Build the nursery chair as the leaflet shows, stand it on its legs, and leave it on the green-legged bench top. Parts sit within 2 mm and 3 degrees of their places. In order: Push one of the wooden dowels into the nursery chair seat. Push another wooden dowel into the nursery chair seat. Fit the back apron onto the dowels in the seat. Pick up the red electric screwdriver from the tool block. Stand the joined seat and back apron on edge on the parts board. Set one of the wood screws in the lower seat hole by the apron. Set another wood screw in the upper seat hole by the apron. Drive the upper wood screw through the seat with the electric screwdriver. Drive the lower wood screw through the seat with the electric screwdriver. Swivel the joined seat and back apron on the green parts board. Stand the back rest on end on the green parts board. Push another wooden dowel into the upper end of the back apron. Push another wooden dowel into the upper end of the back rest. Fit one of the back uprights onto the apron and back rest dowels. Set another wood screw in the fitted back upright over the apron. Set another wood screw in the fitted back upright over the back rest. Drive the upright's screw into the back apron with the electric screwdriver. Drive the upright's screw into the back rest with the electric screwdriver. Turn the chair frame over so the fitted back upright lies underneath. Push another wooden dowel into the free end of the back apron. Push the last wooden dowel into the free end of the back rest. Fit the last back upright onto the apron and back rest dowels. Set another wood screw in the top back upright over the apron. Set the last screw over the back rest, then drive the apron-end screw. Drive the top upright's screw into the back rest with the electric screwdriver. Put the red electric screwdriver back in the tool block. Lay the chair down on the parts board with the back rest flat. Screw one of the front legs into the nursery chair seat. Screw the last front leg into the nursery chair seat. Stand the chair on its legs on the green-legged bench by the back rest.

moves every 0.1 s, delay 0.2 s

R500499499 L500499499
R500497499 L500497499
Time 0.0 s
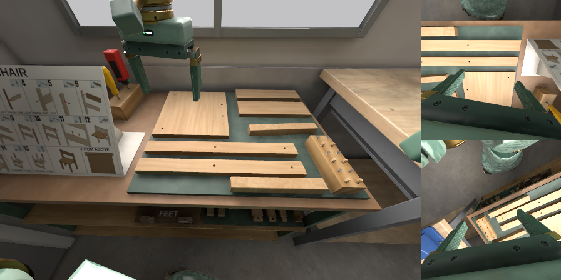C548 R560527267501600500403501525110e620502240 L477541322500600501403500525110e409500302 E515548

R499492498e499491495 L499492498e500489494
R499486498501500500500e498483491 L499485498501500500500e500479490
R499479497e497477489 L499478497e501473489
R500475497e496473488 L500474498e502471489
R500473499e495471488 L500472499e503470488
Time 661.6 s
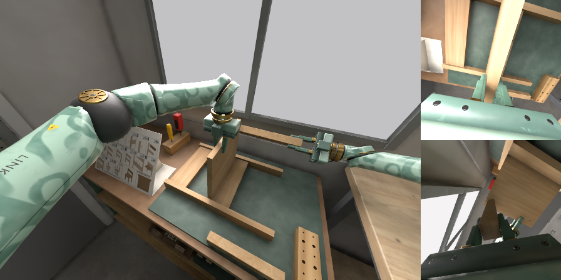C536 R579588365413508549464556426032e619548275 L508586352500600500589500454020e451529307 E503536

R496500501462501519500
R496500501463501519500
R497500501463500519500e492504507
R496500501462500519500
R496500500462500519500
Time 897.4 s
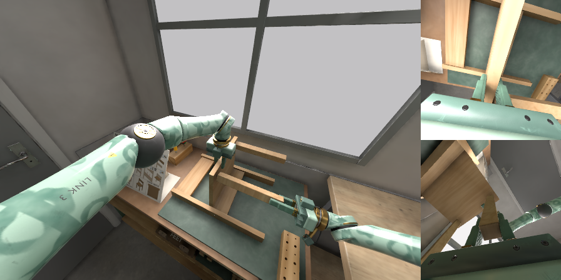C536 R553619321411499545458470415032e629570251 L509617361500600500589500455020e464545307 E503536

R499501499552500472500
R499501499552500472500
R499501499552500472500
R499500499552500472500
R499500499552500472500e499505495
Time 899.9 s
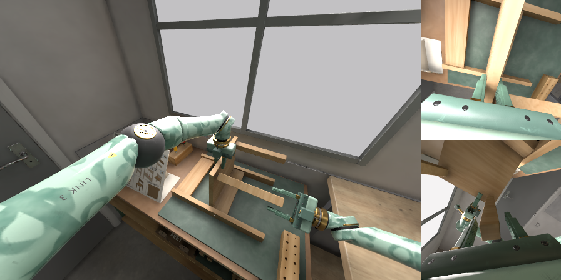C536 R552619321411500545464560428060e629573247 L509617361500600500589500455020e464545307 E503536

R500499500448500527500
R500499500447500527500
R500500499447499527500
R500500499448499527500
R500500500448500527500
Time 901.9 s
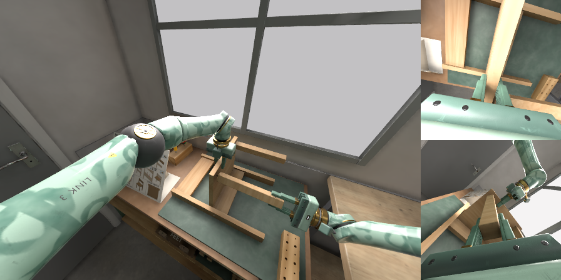C536 R553619321411500545515406530032e629563259 L509617361500600500589500455020e464545307 E503536

R499500499552500472500
R499500499553500472500
R500500499552500472500
R500500499552500472500
R499501499552500471500e500504495
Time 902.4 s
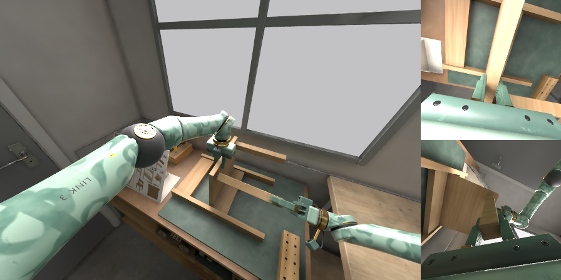C536 R553619321411499545471425440032e629568253 L509617361500600500589500455020e464545307 E503536

R499501499552500471500
R500501499552500471500
R500501499551500472500
R500501499551500472500
R499500499552501471500
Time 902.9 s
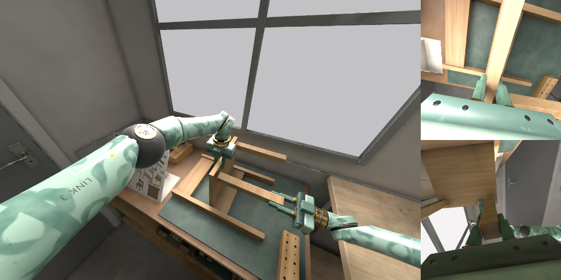C536 R553619321410499544457523413032e629571250 L509618362500600500589500455020e464546307 E503536

R499500499552501471500
R500500499552500472500e500505494
R500501500552500472500
R500500499552500472500
R499500499552500472500
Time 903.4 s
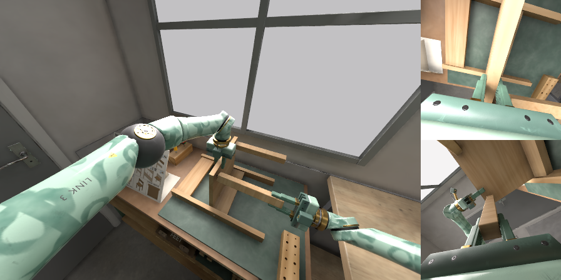C536 R553619321410499544487596476032e629575246 L509617361500600500589500455020e464545307 E503536

R499500499552500472500
R499501499549500474500e498506494
R499501499531500483500
hold
R500500500501499498500
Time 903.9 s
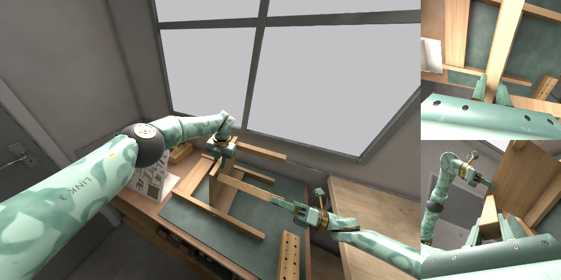C536 R553619321411499545530573561032e628579241 L509617361500600500589500455020e464545307 E503536

hold
R499500499
R499500499500500499540
hold
hold
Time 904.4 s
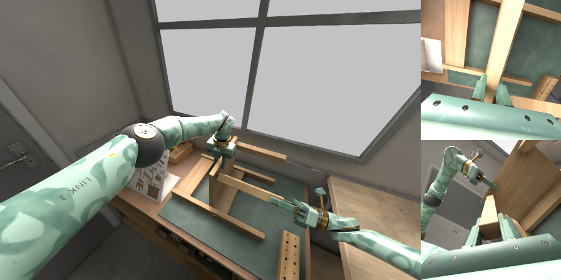C536 R553619321411499545532570564034e627580241 L509617361500600500589500455020e464545307 E503536

R500499499
R500499499496500501500
R500499500479500511500
R500499500460499521500
R500499500449499526500
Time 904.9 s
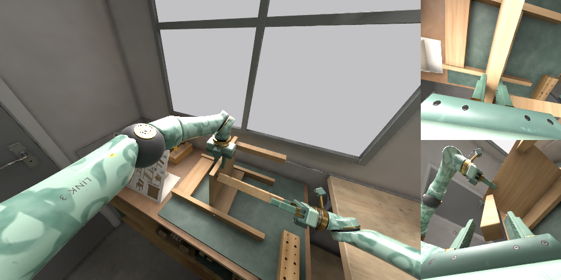C536 R553619321411501545531574560072e628579241 L509617361500600500589500455020e464545307 E503536

R500500499447500527500
R500500499447500527500
R500500499448500527500
R500499500448500527500e502489510
R500499500447500527500
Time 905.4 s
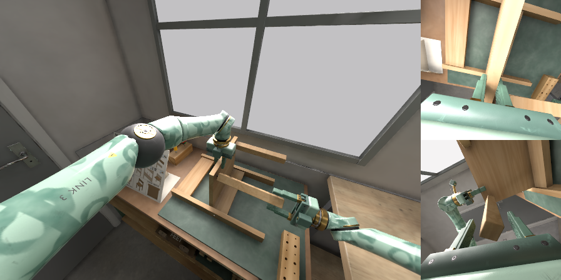C536 R552619321410500544488596475072e629576245 L509617361500600500589500455020e464545307 E503536

R500499500448499527500
R500500499448499527500
R500499500447500527500
R500499500447500527500
R500500500448500527500
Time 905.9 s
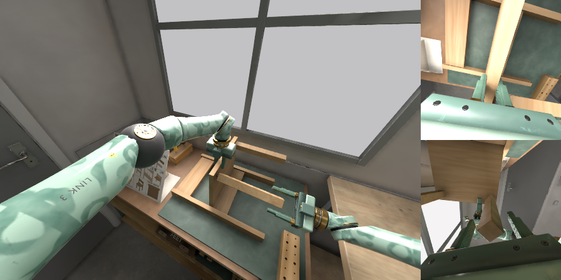C536 R553620321410500544457522412072e629572249 L509617361500600500589500455020e464545307 E503536

R500500500448499527500
R499499499448499527500e500491510
R499499499448500527500
R500499500448500527500
R500500500448500527500
